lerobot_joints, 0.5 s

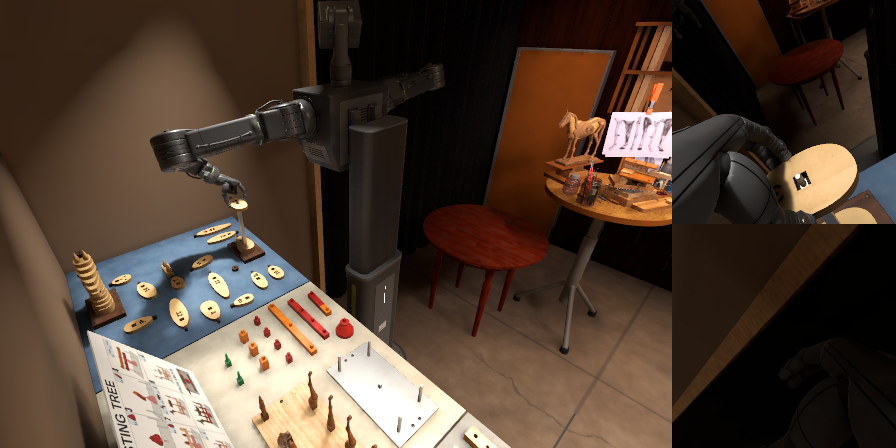R joints 49 105 -62 126 80 -39 18, 403 -398 333, 0 0 -100, 98 20 0, 65, tips 12 0 104, 20 78 105, 6 78 106, -8 34 56, -18 33 50. L joints 73 77 -100 110 121 -63 -72, 332 271 217, -26 -1 -97, 5 100 -2, 45, tips 13 -9 105, 20 -67 105, 5 -66 105, -8 -36 47, -19 -35 43. Torso joints 929. Base. Camera -743 819 789, 61 -61 -51, -71 -70 -2
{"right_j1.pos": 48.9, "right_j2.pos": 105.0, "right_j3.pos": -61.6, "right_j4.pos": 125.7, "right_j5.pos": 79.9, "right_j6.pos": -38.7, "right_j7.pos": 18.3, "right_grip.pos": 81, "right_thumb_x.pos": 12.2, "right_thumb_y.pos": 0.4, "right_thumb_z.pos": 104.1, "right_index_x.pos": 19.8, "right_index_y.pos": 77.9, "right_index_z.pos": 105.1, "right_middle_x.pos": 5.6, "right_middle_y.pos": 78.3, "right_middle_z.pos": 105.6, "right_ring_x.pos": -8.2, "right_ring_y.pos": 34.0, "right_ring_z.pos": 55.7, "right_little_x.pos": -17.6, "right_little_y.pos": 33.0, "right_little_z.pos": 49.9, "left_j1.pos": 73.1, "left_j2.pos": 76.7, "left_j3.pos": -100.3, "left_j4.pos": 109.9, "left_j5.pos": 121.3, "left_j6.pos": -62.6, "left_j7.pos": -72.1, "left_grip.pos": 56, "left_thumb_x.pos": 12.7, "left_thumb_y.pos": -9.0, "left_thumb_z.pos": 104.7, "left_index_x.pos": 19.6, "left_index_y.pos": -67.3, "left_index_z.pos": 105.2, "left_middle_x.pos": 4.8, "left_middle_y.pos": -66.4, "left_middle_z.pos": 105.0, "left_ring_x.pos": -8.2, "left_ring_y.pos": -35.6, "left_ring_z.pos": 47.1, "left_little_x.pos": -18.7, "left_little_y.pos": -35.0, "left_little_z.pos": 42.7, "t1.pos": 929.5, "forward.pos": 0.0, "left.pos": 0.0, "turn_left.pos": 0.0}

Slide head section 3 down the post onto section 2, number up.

{"right_j1.pos": 48.9, "right_j2.pos": 105.0, "right_j3.pos": -61.6, "right_j4.pos": 125.7, "right_j5.pos": 79.9, "right_j6.pos": -38.8, "right_j7.pos": 18.3, "right_grip.pos": 81, "right_thumb_x.pos": 12.3, "right_thumb_y.pos": 0.4, "right_thumb_z.pos": 104.1, "right_index_x.pos": 19.8, "right_index_y.pos": 78.0, "right_index_z.pos": 105.1, "right_middle_x.pos": 5.6, "right_middle_y.pos": 78.4, "right_middle_z.pos": 105.5, "right_ring_x.pos": -8.2, "right_ring_y.pos": 34.1, "right_ring_z.pos": 55.7, "right_little_x.pos": -17.4, "right_little_y.pos": 32.9, "right_little_z.pos": 50.0, "left_j1.pos": 72.3, "left_j2.pos": 76.3, "left_j3.pos": -100.5, "left_j4.pos": 109.3, "left_j5.pos": 121.2, "left_j6.pos": -61.9, "left_j7.pos": -72.8, "left_grip.pos": 38, "left_thumb_x.pos": 15.5, "left_thumb_y.pos": -38.5, "left_thumb_z.pos": 97.9, "left_index_x.pos": 18.2, "left_index_y.pos": -50.0, "left_index_z.pos": 102.2, "left_middle_x.pos": 4.6, "left_middle_y.pos": -54.6, "left_middle_z.pos": 102.0, "left_ring_x.pos": -8.4, "left_ring_y.pos": -35.3, "left_ring_z.pos": 47.5, "left_little_x.pos": -18.5, "left_little_y.pos": -35.0, "left_little_z.pos": 42.6, "t1.pos": 929.4, "forward.pos": -0.1, "left.pos": 0.0, "turn_left.pos": 0.0}
